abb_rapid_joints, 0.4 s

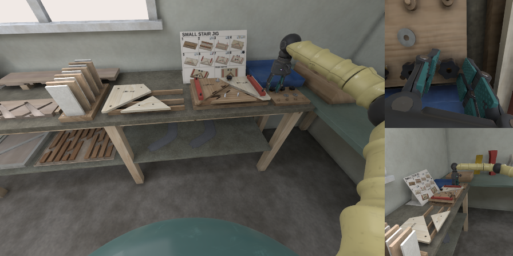R joints 96 49 88 63 92 94 -147, 911 -505 32, 0 -1 -100, 31 95 -1, 42. Torso joints 405. Base. Head -2 45. Camera 132 -4 494, 71 -3 -71, -4 -100 0
MoveAbsJ [96.0,48.7,88.2,63.4,91.9,94.4,-147.2], vmax, fine, tool0;
g_MoveTo 41.8;
Set_torso [404.8];
Set_base [0.0,0.0,0.0];
Set_head [-2.3,44.9];

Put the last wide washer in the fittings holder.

MoveAbsJ [96.6,48.5,88.2,63.1,92.1,95.1,-144.0], vmax, fine, tool0;
